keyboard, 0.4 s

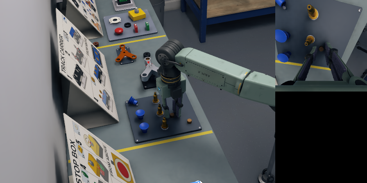R 44 896 912, 0 100 0, 93 0 38, 25. Camera 923, -5 66 75, 100 8 0

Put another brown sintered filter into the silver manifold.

> f1 x25
